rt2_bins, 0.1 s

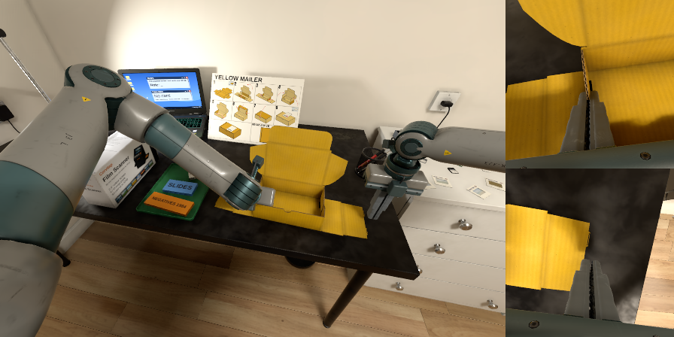R 602 -251 47, 1 1 -100, -3 -100 -1, 3. L 625 102 19, 65 -3 -76, -4 -100 0, 2. Base. Head 12 40. Camera 133 16 560, 75 16 -64, 21 -98 0

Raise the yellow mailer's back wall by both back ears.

0 128 128 128 128 128 128 249 128 128 128 128 128 128 255 128 128 128 128 128
